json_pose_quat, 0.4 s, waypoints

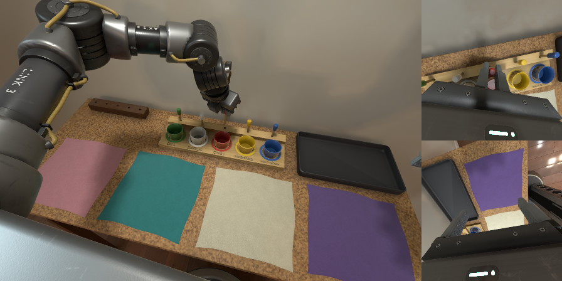R 400 -329 1093, 0 -1 -100, -100 -1 0, 110. L 634 111 968, 39 -15 -91, -36 -93 0, 14. Base. Head 16 51. Camera 124 22 1445, 61 17 -78, 27 -96 0
{"right": {"position": [0.400, -0.329, 1.093], "rotation": [0.001, 0.710, -0.704, 0.003], "gripper": 0.110}, "left": {"position": [0.634, 0.111, 0.968], "rotation": [0.040, 0.960, -0.180, 0.212], "gripper": 0.014}, "base": [0.000, 0.000, 0.000], "head": [0.275, 0.889]}

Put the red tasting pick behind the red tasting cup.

{"right": {"position": [0.400, -0.330, 1.093]}, "left": {"position": [0.634, 0.109, 0.956], "rotation": [0.040, 0.959, -0.180, 0.213], "gripper": 0.010}, "base": [0.000, 0.000, -0.001]}
